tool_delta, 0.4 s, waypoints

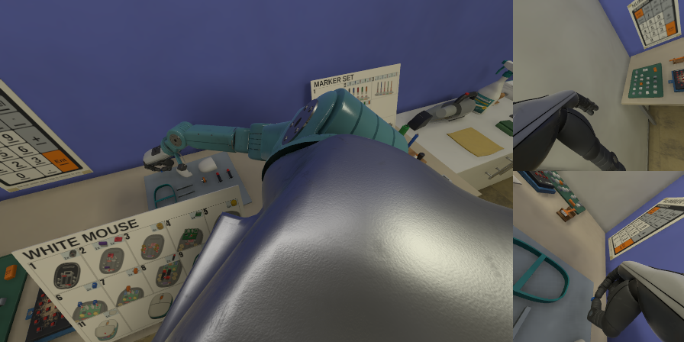R -357 590 481, -15 97 16, -99 -14 -9, 0, tips 18 36 107, 19 53 108, 6 44 64. L -502 216 -375, 0 100 0, 93 0 -36, 96, tips 15 12 123, 21 -106 124, 4 -106 125. Base. Head -69 51. Camera 1455, 0 78 63, 100 0 0

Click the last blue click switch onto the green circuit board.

R529400470494505467500t501506497i501495497m500501498 L500500500 B500500500
